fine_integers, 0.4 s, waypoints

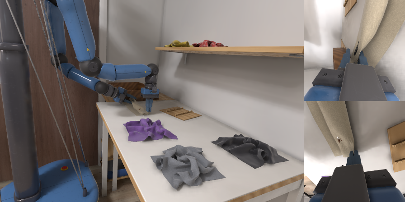R 490 -237 32, 0 0 -100, 99 -14 0, 2. L 493 -37 33, 91 -13 -38, -38 6 -92, 27. Base. Camera -46 -1047 336, 55 80 -25, 83 -54 8
48962,-23690,3211,-23723,-20547,14,178,49334,-3723,3345,-13977,16196,-10763,2681,0,0,0

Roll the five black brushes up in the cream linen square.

48962,-23701,3210,-23726,-20549,16,27,49396,-1517,3399,-14049,16270,-10694,2676,0,1,0
